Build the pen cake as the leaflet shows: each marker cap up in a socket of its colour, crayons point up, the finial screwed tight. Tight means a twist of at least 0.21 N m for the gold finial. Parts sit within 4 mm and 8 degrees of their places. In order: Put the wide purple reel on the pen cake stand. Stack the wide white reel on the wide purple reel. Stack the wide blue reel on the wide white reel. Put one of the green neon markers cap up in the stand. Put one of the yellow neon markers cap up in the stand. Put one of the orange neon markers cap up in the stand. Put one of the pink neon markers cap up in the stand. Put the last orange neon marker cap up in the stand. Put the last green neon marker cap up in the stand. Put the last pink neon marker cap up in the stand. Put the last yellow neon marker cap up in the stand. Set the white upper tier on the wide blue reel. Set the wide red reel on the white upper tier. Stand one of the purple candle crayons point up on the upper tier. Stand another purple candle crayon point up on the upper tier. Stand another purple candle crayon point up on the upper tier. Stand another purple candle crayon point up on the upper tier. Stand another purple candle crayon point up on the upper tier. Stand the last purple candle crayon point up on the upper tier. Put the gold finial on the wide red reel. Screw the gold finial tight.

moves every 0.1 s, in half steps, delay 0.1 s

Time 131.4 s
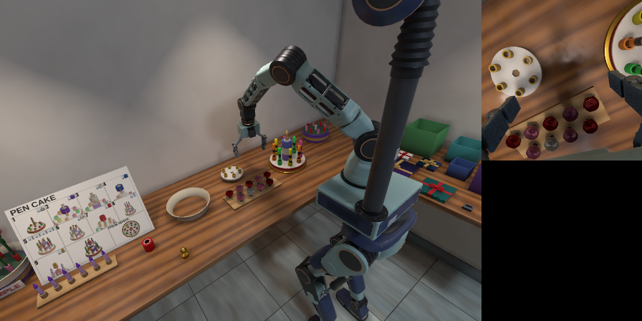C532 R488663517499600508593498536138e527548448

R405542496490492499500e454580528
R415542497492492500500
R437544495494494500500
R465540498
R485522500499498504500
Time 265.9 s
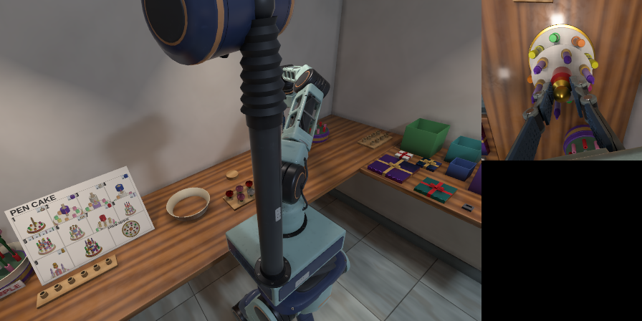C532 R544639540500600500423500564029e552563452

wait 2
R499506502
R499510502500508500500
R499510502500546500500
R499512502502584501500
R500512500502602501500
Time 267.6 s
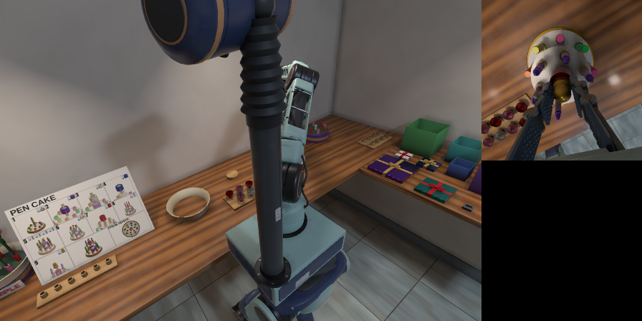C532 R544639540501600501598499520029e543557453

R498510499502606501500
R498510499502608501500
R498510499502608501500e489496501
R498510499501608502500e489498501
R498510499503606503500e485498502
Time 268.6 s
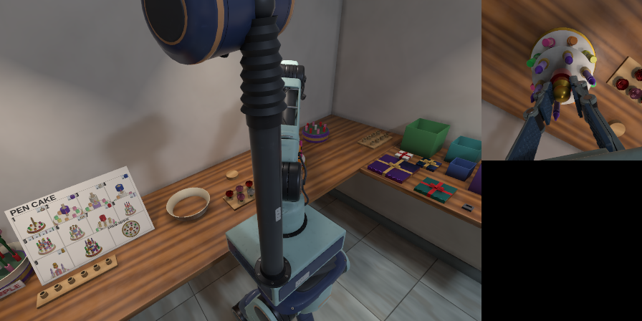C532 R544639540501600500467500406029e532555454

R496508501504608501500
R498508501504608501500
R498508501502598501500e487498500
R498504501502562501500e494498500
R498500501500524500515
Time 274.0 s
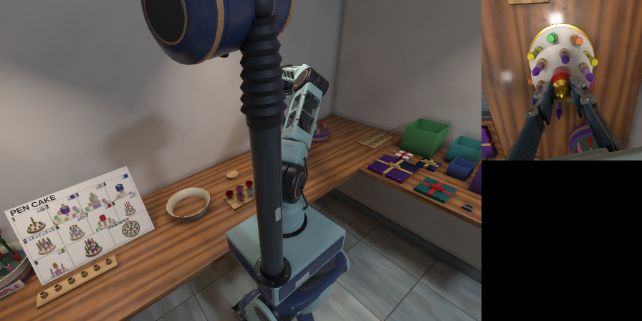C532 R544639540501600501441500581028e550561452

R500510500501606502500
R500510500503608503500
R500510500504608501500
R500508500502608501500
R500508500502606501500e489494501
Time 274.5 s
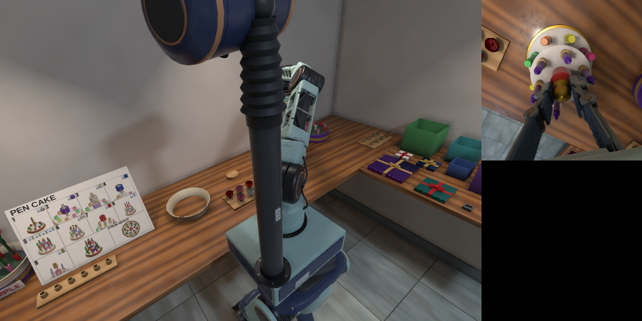C532 R544639540501600501535499594028e545558452

R500508500504608501500e492492498
R500508500504606501500e488490498
R498508499504608501500e485490500
R499508498502606501500
R499508498502608501500
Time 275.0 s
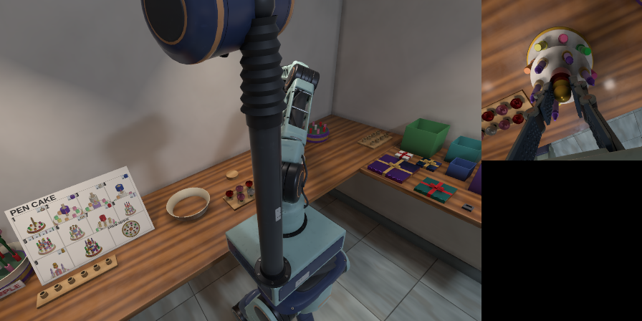C532 R544639540501600501598499521028e542556453

R499508498502608501500
R498508499502608501500
R498508499502610501500
R498508499502608501500
R496508499502606501500e489498503
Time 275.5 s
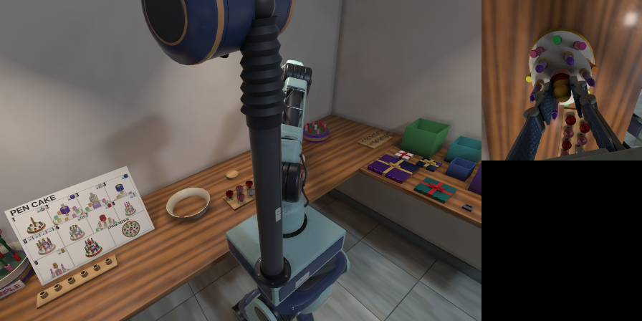C532 R544639540501600501569499428028e536555453

R496508499502608501500
R496508499503606503500
R496508499503608503500
R498508499504606501500
R498508499504604501500
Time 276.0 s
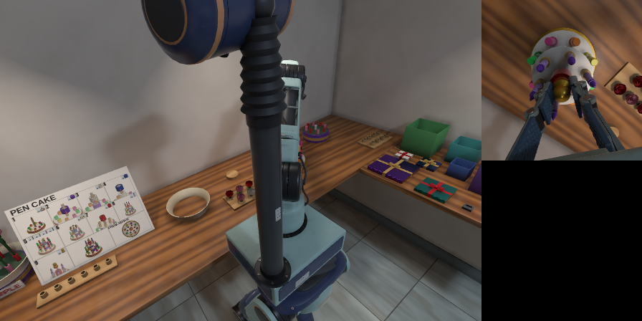C532 R544640540501600500475500403028e532554454

R498506501504606501500
R498506499502608501500
R498506499502598501500e487498500
R498502499502562501500
R498498499502522501514
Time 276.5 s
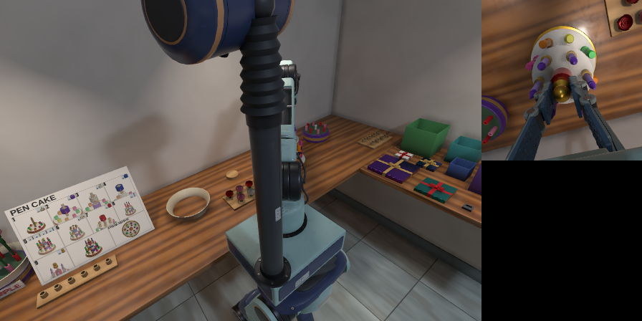C532 R544640540500600500408500462028e528554455

R498496499500504500508
hold
hold
hold
hold
R499500502500456500500
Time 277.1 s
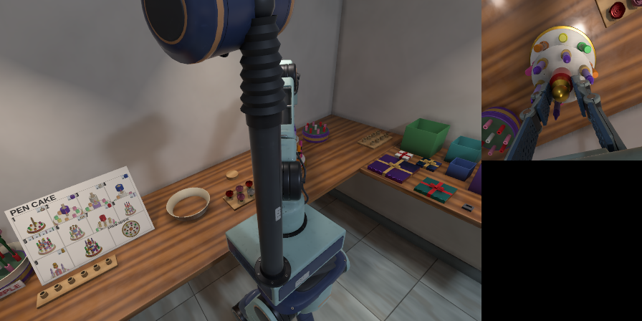C532 R544639540500600500406500466036e528554455

R499500502500412500500
R502500501498394499500
R501500498498396499500
R500502500498392499500
R500500500498396499500e522504496
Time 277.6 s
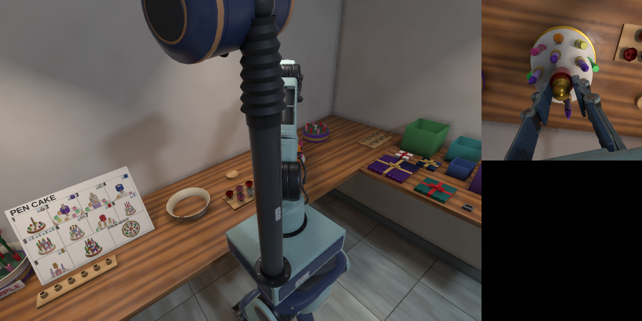C532 R544639540500600500462500407036e532554454

R500500500498396499500
R502500501498396499500
R500500500498396499500
R500500500498396499500
R501500498496394499500
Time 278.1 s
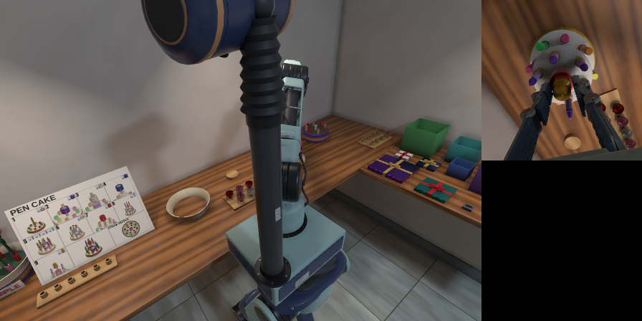C532 R544639540500600500558500418036e537555453

R501500498496394499500e521510500
R500502500498394499500
R502500501498396499500
R500500500498394499500
R498500499498394499500
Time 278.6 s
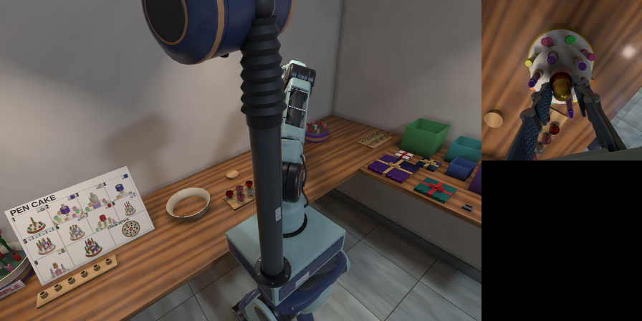C532 R544639540501600500600499505036e542556453

R498500499496396499500
R500500500496394499500e518514501
R500502500498396499500
R502500501498396499500
R500500500498394499500
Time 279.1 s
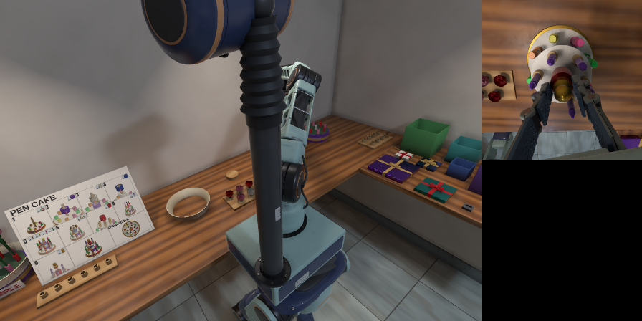C532 R544639540501600500549500587036e546559452

R500500500496394499500
R500500500496396499500
R499500502498394499500e517512499
R500500500498394499500
R501500498498402499500
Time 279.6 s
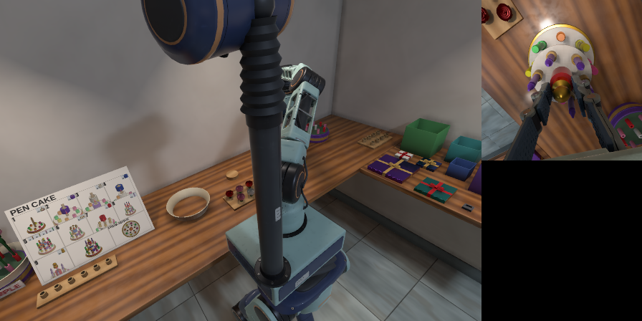C532 R544639540501600500453501588036e550562452

R498500499498438499500
R500500500500478500500
hold
R500500500500502500480
R500500500
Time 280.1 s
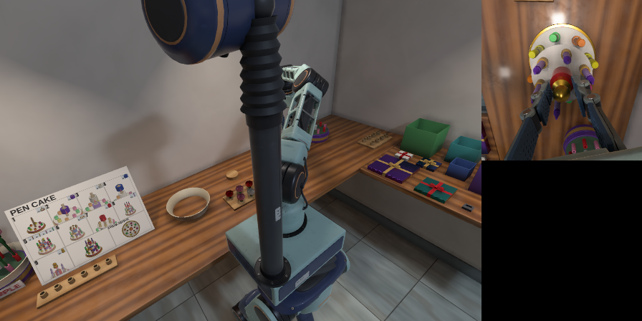C532 R544639540501600500423501564036e550562452

hold
hold
hold
hold
hold
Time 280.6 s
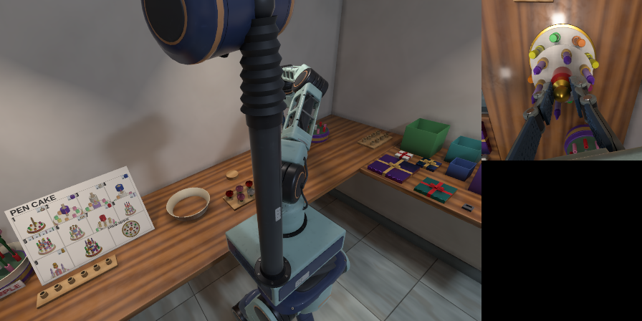C532 R544639540501600500424501565028e550562452

hold
R499504502
R499508502500506500500
R499510502502544501500
R499510502504586501500
R500510500504604501500e494492498
R500510500504610501500e494492498
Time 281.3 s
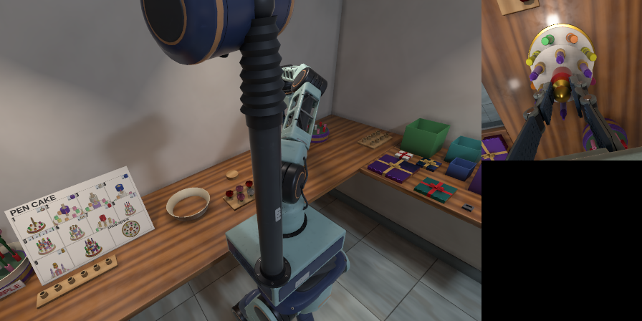C532 R544639540501600500458500591028e549561452

R500510500504608501500
R500510500504610501500
R500510500504610501500
R500508500502608501500
R500508500502608499500
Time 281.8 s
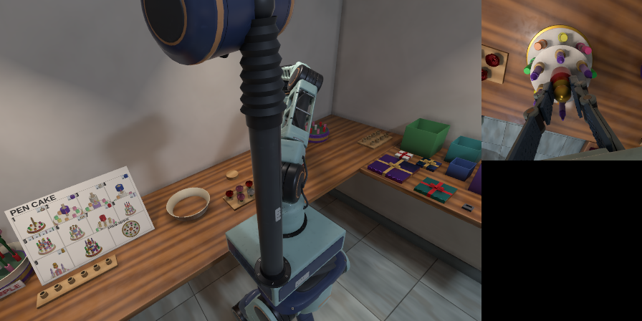C532 R544639540501600501555499583028e544558453

R500508500502608499500e487494500
R501508498504608499500
R499508498504608499500
R499508498502608501500
R499508498502608501500
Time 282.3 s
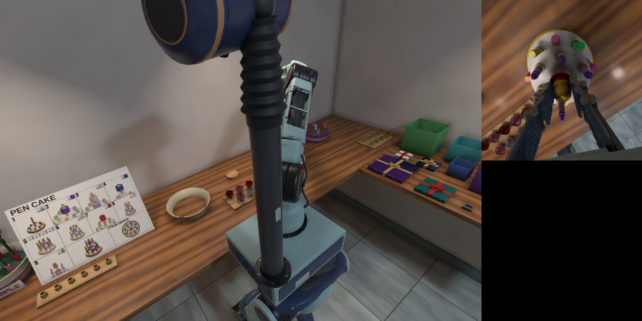C532 R544639540502600501600498497028e540556453

R499508498502610501500
R498508499502608501500
R498508499502610501500e486502504
R498508499504610501500
R498508499504608501500
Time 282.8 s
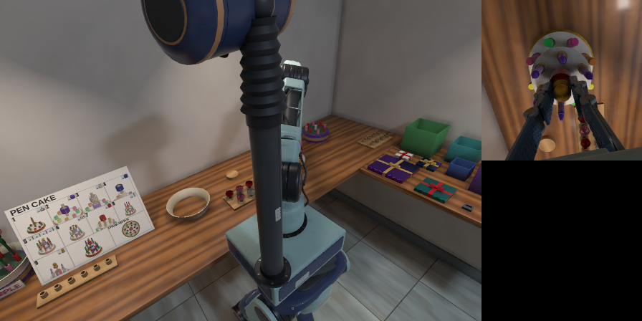C532 R544639540503600500549498413028e535555454

R496508499504608501500
R496508499504608501500
R496506499504610501500
R496506499504608501500
R496506501504602499500
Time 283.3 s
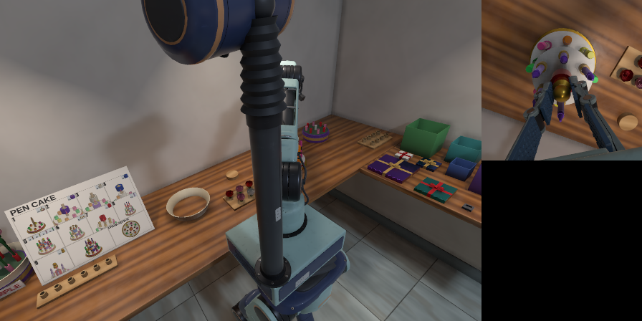C532 R544640540501600499452500412028e530555455

R496506501502564499500e494498500
hold
hold
hold
R499502498
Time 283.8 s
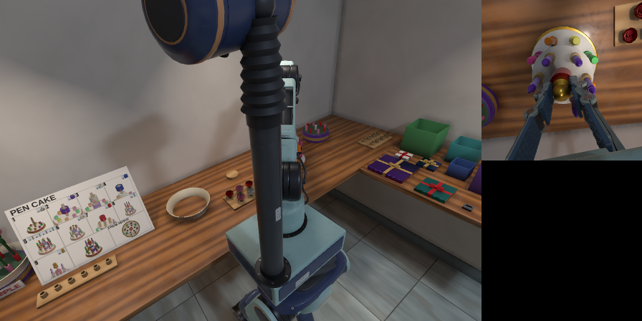C532 R544640540502600499424501435029e529555455

R499498498500504500514
R499498498500504500508
R500498500
hold
hold
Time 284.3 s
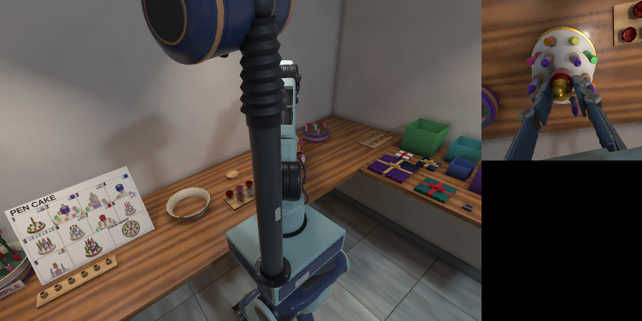C532 R544639540502600499423501436037e529554455

hold
R500476500
R500450500
R497424495500496500500
R497416489499492502540
R496436478499480502540
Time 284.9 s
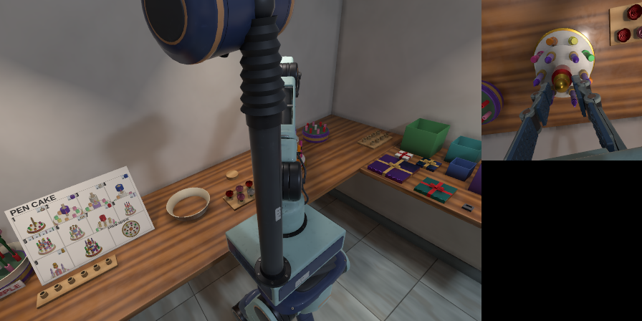C532 R544627540502600500424501435037e529551452

R495460467498470499540
R493478462498464499540
R493486462500464500540
R493492460498464499540
R493492462498464499540
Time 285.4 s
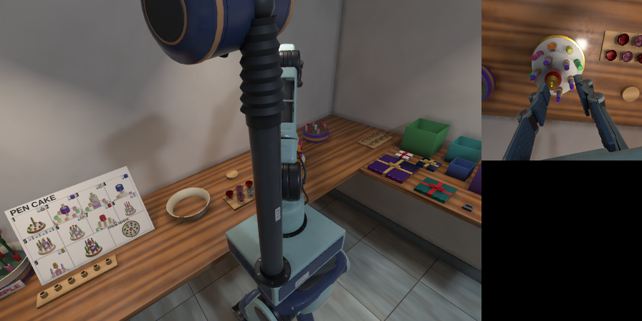C532 R542618530502600500447501416056e528539442

R494494465498466499540
R493494462498466501540
R493494462499464502540
R493494462500464500534
R493494462498466499500
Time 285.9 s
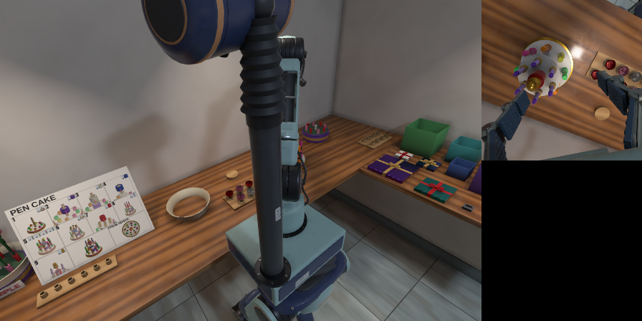C532 R540617520501600501478501403126e529530432

R493494462498466499500
R494496465498466499500e506480466
R494494465498468499500
R496496472498474501500
R496496480499480502500
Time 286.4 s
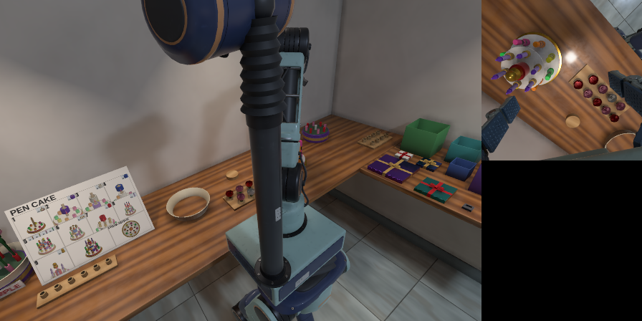C532 R538615510502600501510501400138e529525423

R499498489
hold
R500502500498500499500
R499502502
hold
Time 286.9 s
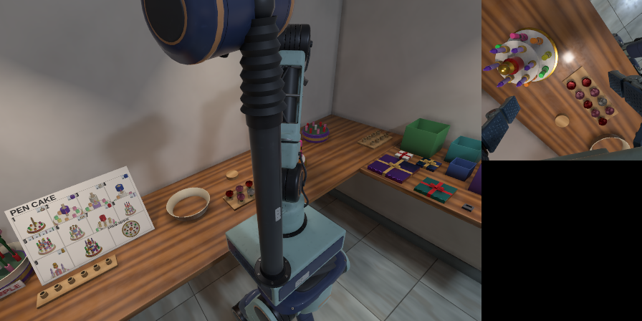C532 R538615508501600501516500401138e529524422

hold
hold
hold
hold
hold
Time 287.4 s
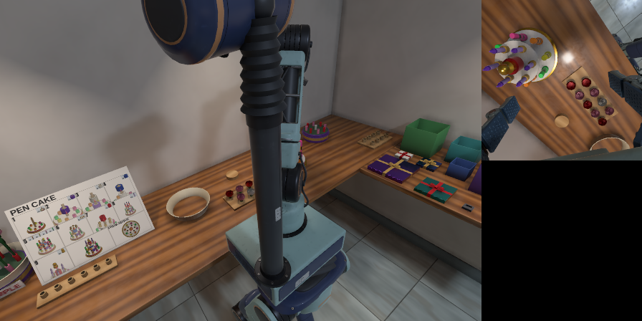C532 R538615508501600501516500401138e529524422

hold
hold
hold
hold
hold
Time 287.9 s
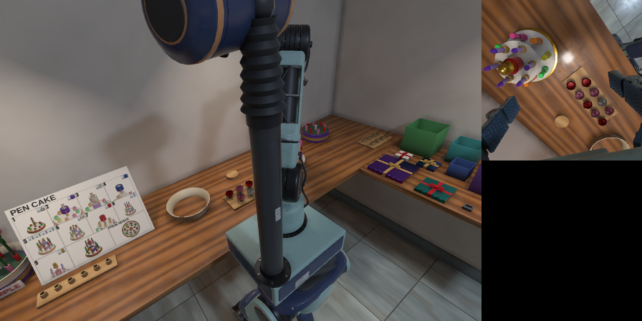C532 R538615508501600501516500401138e529524422

done
